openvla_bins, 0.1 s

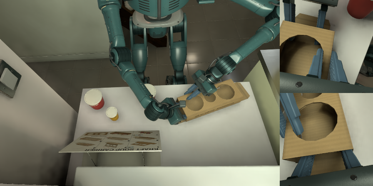R 208 84 830, 74 7 67, 36 80 -48, 49. L 228 12 835, -54 59 60, -32 -81 49, 15. Base. Camera 802, -9 -48 -88

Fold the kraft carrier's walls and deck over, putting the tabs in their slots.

128 128 128 128 128 128 114 129 130 127 128 128 128 21 128 128 128
